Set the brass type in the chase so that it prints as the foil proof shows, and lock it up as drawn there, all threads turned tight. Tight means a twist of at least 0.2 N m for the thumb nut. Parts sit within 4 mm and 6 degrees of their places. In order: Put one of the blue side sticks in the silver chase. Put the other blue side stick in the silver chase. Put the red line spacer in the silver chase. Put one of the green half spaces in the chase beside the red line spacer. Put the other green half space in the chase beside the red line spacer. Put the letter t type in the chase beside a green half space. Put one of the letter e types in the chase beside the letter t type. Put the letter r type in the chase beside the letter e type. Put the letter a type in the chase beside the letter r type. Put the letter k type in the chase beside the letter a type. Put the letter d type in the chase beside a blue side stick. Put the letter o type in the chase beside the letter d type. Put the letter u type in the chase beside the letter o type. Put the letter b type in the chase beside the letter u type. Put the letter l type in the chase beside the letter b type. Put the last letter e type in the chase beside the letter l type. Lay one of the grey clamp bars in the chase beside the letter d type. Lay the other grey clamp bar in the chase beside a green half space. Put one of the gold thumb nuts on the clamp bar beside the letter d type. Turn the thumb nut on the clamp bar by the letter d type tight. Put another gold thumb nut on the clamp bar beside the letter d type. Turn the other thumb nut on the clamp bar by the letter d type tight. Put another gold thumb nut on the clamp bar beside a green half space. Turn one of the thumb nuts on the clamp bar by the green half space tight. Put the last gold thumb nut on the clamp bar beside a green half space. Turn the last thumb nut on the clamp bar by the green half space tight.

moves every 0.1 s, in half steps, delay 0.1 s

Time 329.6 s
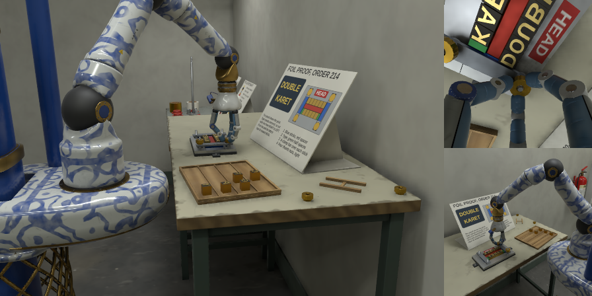C516 R504578566500600501599500513017t500485645i518508646m487508645e453472519

R500500500498488501500t500499500i500501500m499500500
R500500500498486501500t500499500i501501500m499501500
R500500500500488500500t500499500i501502500m499501500
R500498500500490500500t500498500m498501500
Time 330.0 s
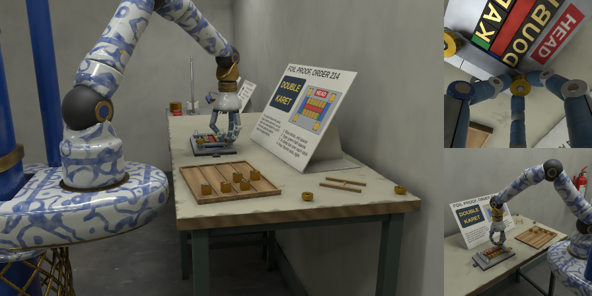C516 R504578566500600500597500522023t500482646i520509647m485509646e454472519

R502488499500492500500t500491500i505504499m492504500
R502472499m492505500
R511456481500496500500i503503500m494504501
R528448454499490498500t500497501
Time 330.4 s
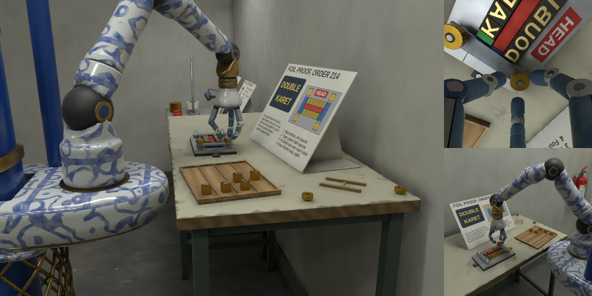C516 R505573564500600500596500527037t500474646i524513646m478513646e453470516

R544458426498480497500
R555478407495470496500i499500500
R559494399494462495500
R559500399492456493500
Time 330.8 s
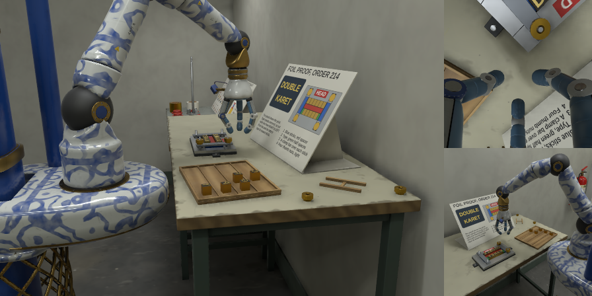C516 R516567546503600498589498546039t500473647i524514647m477514647e454466507

R559500399491452494500
R557500403488448494500
R555500405488446494500
R555500407488444494500
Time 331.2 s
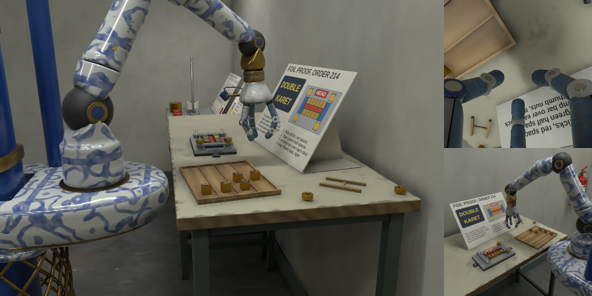C516 R528567525509599493566499575039t500473647i524513647m477514647e458465499

R557500406485442494500
R555500410484442495500
R553498409482442496500
R553500409480442497500
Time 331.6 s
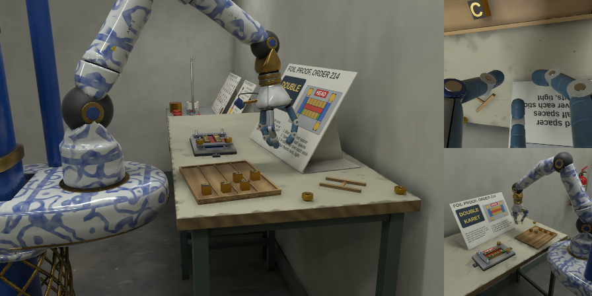C516 R540567505516598487529508595039t500473647i524513647m477514647e462465493

R560500411480442497500
R569500419480442500500
R579500432480442500500
R590500443479444499500
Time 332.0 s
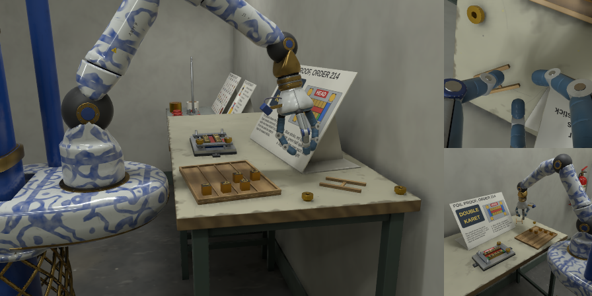C516 R554567488523596482487522597039t500473647i524513647m477514647e469469487

R599500455479446499500
R605500460477448500500e561548494
R606502461477452500500
R609502462478454501500
